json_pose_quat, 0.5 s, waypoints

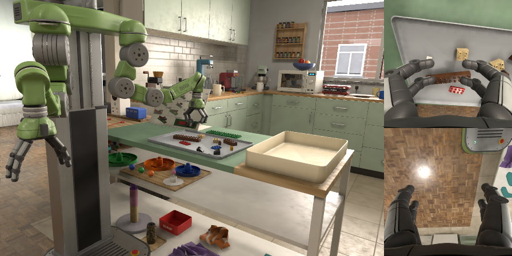R 353 -394 114, 0 0 -100, 0 100 0, 126, tips 18 -74 147, 18 74 147, -18 74 147, -18 -74 147. L 190 560 85, 0 -5 -100, 100 6 0, 47, tips 18 32 131, 18 -32 130, -18 -32 130, -18 32 130. Base. Camera 1162 -743 407, -59 78 -21, 79 61 3
{"right": {"position": [0.353, -0.394, 0.114], "rotation": [0.000, 0.000, -1.000, 0.000], "gripper": 0.126, "thumb": [0.018, -0.074, 0.147], "index": [0.018, 0.074, 0.147], "middle": [-0.018, 0.074, 0.147], "ring": [-0.018, -0.074, 0.147]}, "left": {"position": [0.190, 0.560, 0.085], "rotation": [0.017, 0.684, 0.729, -0.017], "gripper": 0.047, "thumb": [0.018, 0.032, 0.131], "index": [0.018, -0.032, 0.130], "middle": [-0.018, -0.032, 0.130], "ring": [-0.018, 0.032, 0.130]}, "base": [0.000, 0.000, 0.000]}

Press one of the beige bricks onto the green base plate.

{"left": {"position": [0.232, 0.551, 0.045], "rotation": [0.018, 0.683, 0.730, -0.016]}}
